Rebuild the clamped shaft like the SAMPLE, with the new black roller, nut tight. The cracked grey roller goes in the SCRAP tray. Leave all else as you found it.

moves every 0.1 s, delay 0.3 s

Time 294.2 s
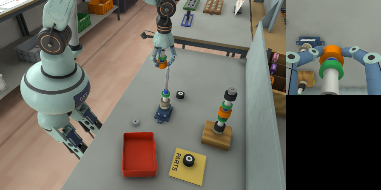C541 R523642468500600500576500566040t500470647i522513646m474514647e452527468

R500544506
R500543503
R500537501i497497499m509493497
R500530501
R499525501
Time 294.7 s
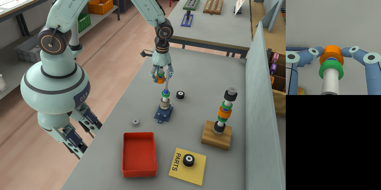C541 R522667472499600500574501567040t500470647i522513646m474514647e467537469

R500519500
R500513499
R500507500
R500503500
hold
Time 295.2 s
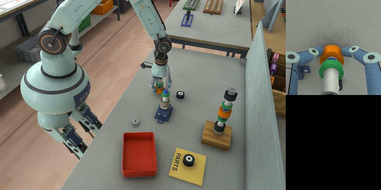C541 R522680473500600500574500567040t500470647i523513646m475514647e474544469

Ri497499499m508493496
hold
hold
R500501501499500499500t500506498i498499499m506493497
R500503501498500498500t500505498i498500499m506494497
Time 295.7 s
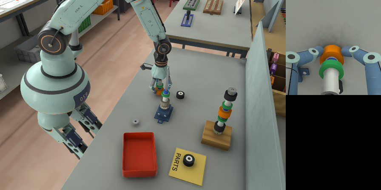C541 R522681473500600500574500567040t500470647i523513646m475514647e474545469

R499503501498500499500i499500500m505494498
R500503500t500505499m505495498
R500503500
R500504500t500504499
R500503500
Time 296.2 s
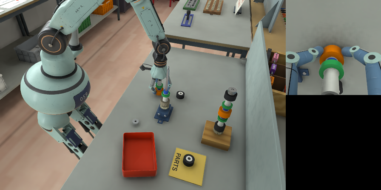C541 R522682473501600497574501567041t500470646i523513646m475515647e475545470

R500499500
hold
R500500500
hold
hold
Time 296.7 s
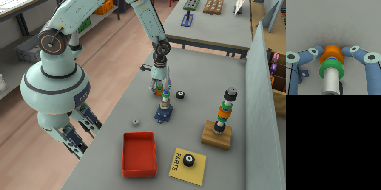C541 R522683473501600497574501567041t500470647i523513647m475515647e475546470

hold
Rt500503499m504496498
Rt500501500i499500500m501499500
Rt500499500i501500500m499500500
Rt500497500i503502500m497501500
Rt500495500i505503500m496502500
Rt500493500i507504500m494503500
Rt500497500m496502500
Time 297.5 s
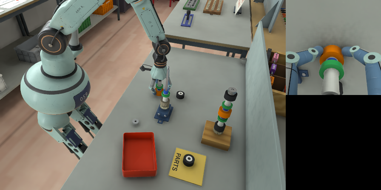C541 R522683473501600497574501567044t500468647i524514647m473516647e475546470

hold
Ri502501500
hold
hold
R500496500
R500490500
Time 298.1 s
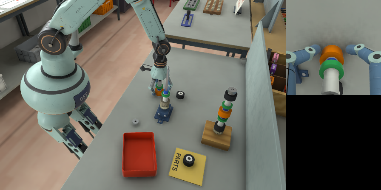C541 R522683473501600497574501567056t500464647i531518647m468518647e475546470

R500482500
R500474500501500500500t500497500i503502500m497502500
R499464500502500501500
R499459499t500497500
R500461496499500500500
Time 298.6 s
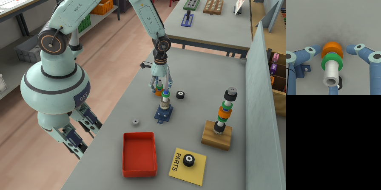C541 R522675473502600498574500567057t500463647i532518647m468518647e471541470

R500468491496500500500
R501479482491500499500
R501490474485500498500
R501497470483500497500
R502501470482500496500
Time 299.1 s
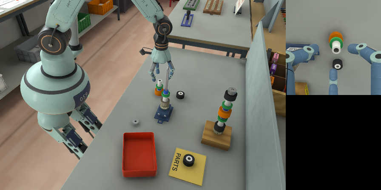C541 R522657468502600492574504567063t500461647i534520647m466520647e460532469

R502509470482501496500
R502518471482501497500
R504523471485500497500
R505524471489499497500
R504520474
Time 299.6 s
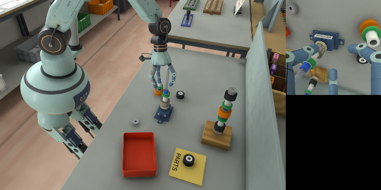C541 R523659451508592461575520563063t500461647i534520647m466520647e463534470

R503515478498500500500t500504500i496498500m504498500
R503510484t500504499i495497499m505497499
R502507491t500504500i497498500m504498500
R501504495t500503499i496498499m504498499
Rt500499500i500500501m501500500
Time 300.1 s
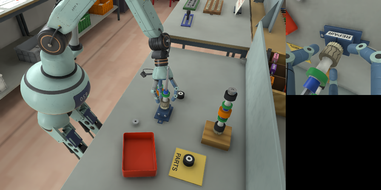C541 R526668438510588453575524561058t500463647i532518647m468519647e470541467

Rt500500501m499500500
Rt500500501i501501500
Rm499500500
R499499501
Rt500507500i495497500m505497500
Rt500502499i499499500m501499500
Rt500505499i496497499m505498499
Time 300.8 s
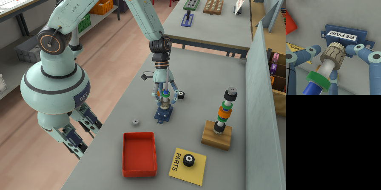C541 R526669437510587453575524561054t500465647i530518646m470517646e471542466

Rt500506500i496497500m504498500
Rt500504500i496498500
Rt500501501i497498501m503498501
Rt500498499i496498500m499500500
Rt500501500i498499500m501499500
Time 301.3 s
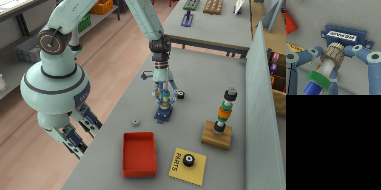C541 R526669437510587453575524561042t500472647i526515646m474515646e471542466

Rt500505498i496498498m505497498
hold
R500500500
R500496500t500504499
R500491501
R500482501
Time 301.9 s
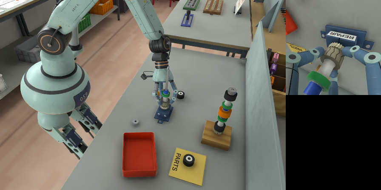C541 R526669437510587453575524561040t500472646i523514646m475515646e471542466

R500475500
R500470500
R500469501
R500469501
R500468500
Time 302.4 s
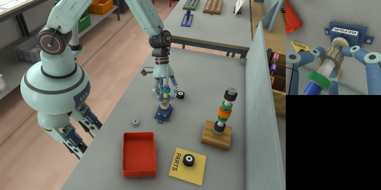C541 R526660437510587453575524561039t500473646i523513646m475515646e464536467

R499468501
R499470501
R500476500503501501500
R500483499506501501500
R500490498510502502500
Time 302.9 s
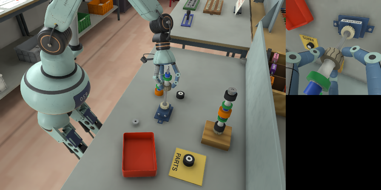C541 R526643437510587453575524561040t500473647i523514646m475515647e454529467

R500495498514502503500
R501496498517502503500
R501496497517502502500
R501497497517502502500
R501497497518502503500i498500500
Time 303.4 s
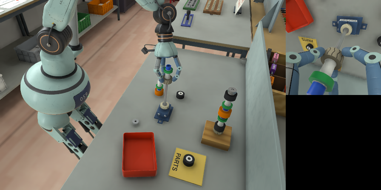C541 R526637437506595469576516562039t500473646i523513646m475515647e451527464

R501497496518502503500
R501497497516502502500
R501498499506501501500m502495499
R500499500496500500500
R500499501
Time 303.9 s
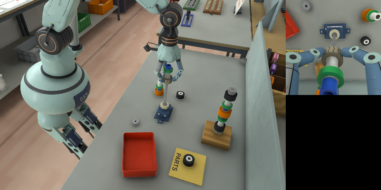C541 R526635436500600501579499561038t500473646i522513646m477516646e454530457

hold
hold
hold
hold
R500497499t500506498i497498499m505493498
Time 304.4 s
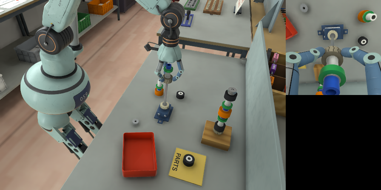C541 R526635436500600500579500561038t500473646i522513646m476515646e453529458

R500493499t500507498i496497499m506493497
R500486500m506492497
R500480500
R500476500
R500474500
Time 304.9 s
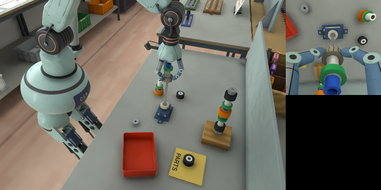C541 R526632436500600500579500561037t500473646i521513646m477515646e452529458

R499473500
R499473499
R498473497
R496476493
R492484483500498500500
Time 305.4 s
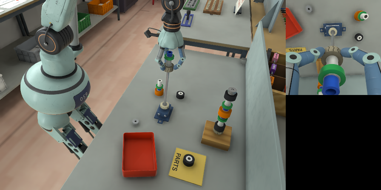C541 R526618436500600500579500561037t500473647i521513646m476514646e447526460

R487493473500495500500
R482499464500494500500
R480504459499493500500
R479511458499493500500
R479519460499493500500
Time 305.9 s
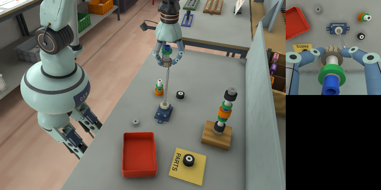C541 R520610424500600501575499566037t500473647i521513646m476514646e443524458

R482526464499493500500
R484532468500493501500
R485535470500493501500
R485537470499493500500
R485536470499493500500
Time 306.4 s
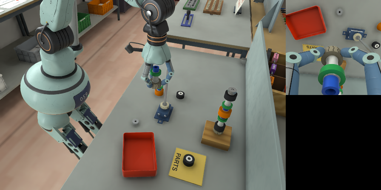C541 R510622403500600501566499575037t500473647i521512646m476514646e444527450

R484536470499493500500
R485536470499493500500t500508497i498498499
R485536471499493500500
R486539473499493500500
R488540477499494500500
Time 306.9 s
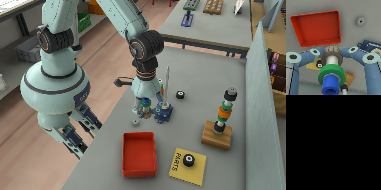C541 R502642387500600501555500584037t500473647i521512646m476514646e449533439

R492541483500496500500
R495542489500498500500
R497538493
R498533497
R499525499
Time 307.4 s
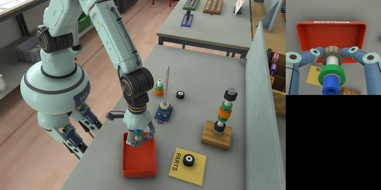C541 R496665376500600501546499589036t500473647i521513646m476514646e455544426

R500519500
R501514501
R501509500
hold
hold
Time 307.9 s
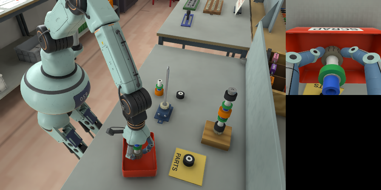C541 R495679375500600501546500589036t500473647i521513646m476514646e459552421

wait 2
R500500500i499498499m505493497
R500501500t500507498i500498500m505494498
R500503500t500506498m504494498
R500503500i500499500m504495498
R500503500t500505498
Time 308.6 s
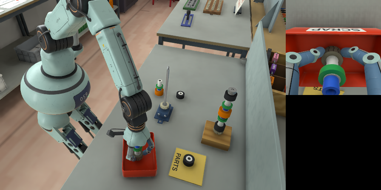C541 R495680375500600500546500589037t500473646i521513646m476514646e459552420

R500503500
R500504500
R500503500m503495499
R500503501
R500500500
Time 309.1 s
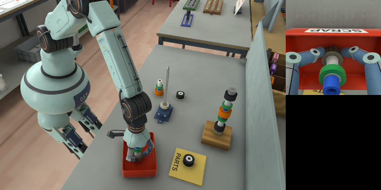C541 R496681375500600500546500589037t500473646i522513646m476514646e460553420

hold
hold
hold
hold
hold
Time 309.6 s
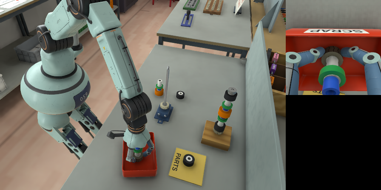C541 R496682375500600500546500589037t500473646i521512646m475514647e460553420

Rt500503499m502497499
Rt500501500i500499500m500499500
R500500501t500498500i502501500m498501500
Rt500496500i504502500m496502500
R500500500
Ri503502500m498501500
Rt500499500i503502500
Rt500499500
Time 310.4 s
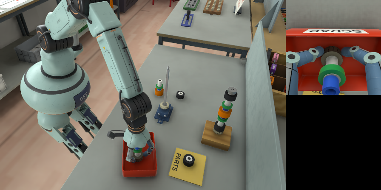C541 R496682375500600500546500589044t500469646i524514646m472516647e460553420

Ri502501500
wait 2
R500496500
R500491500
R499482500
R500473500
R500464501
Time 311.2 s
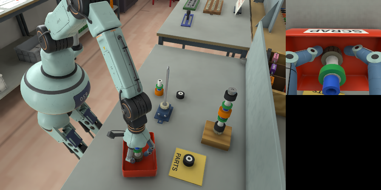C541 R496681375500600500546500589048t500468646i527516646m472516647e459552420

R502459500
R510458499500502500500
R521463497500504500500
R534478496500507500500
R543492495500509500500t500498500i502501500m499501500
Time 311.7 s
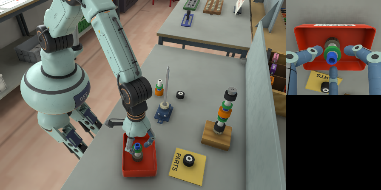C541 R496663375500600500547500588048t500468646i527516646m472516647e454543427

R547499495500510500500
R547500494500510500500
R547500494500510499500
R546501494500510499500
R547505495500510499500
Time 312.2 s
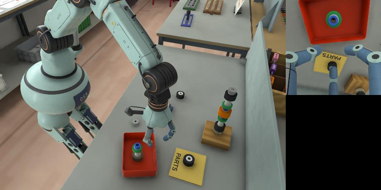C541 R518654372499600500560501580051t500466646i529517646m471517647e464552425

R543511495500510499500
R532524496500507499500
R517535497
R508536498
R503529499
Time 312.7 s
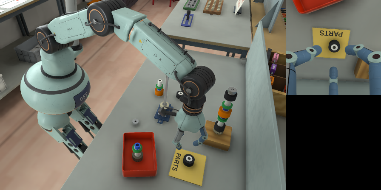C541 R542658370499600500574500567052t500466646i529517646m471517647e476575421

R500521500
R500513500
hold
hold
hold
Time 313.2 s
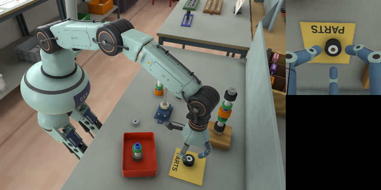C541 R545674369500600500574500567052t500466646i529517646m471517647e479584419

hold
R500502500500496500500
R500505500500492500500
R500507500500488500500
R500507499500485500500
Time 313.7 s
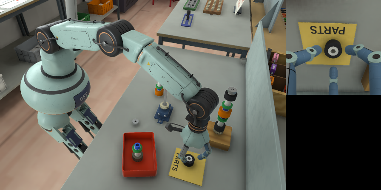C541 R545675369500600500573500569052t500466646i529517646m471517647e479584419

R499507499500484500500
R499508500500484500500
R500508501500484500500
R500508501500485500500
R500506500499487500500
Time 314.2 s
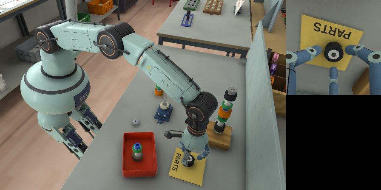C541 R544679369500600500552500586052t500466646i529517646m471517647e479586419

R500505500499490500500
R500502500500495500500
hold
hold
Rt500505500i495497500m505497500
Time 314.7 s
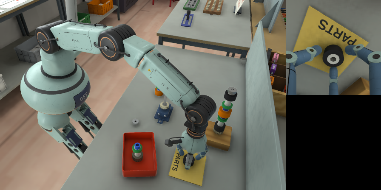C541 R545682369500600500533500595052t500466646i529517646m471517647e480588419

Ri492495500
Ri496498500
Rt500505500i496498500m505497500
Rt500505500i497498500
Rt500501500i499500500m501499499
Rt500502499i496498498m505497498
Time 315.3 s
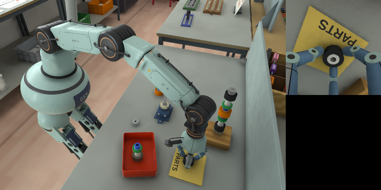C541 R544682369500600500533500594041t500471646i524514646m475515647e480588419

hold
Rt500504498i495497498m506496498
Rt500504499
hold
hold
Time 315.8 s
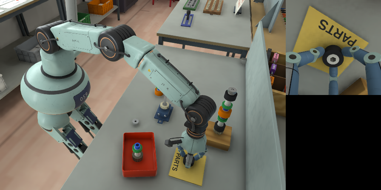C541 R544682369500600500533500594038t500472647i523513646m477514647e480588419

R500496500
R500490500
R500481500
R499473500
R499463501
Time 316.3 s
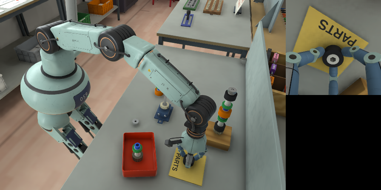C541 R545680369500600500533500594038t500473647i523513646m477513647e479586419

R499456504
R497453511500502500500
R495455518500504500500
R493460524500506501500
R492461529501508501500
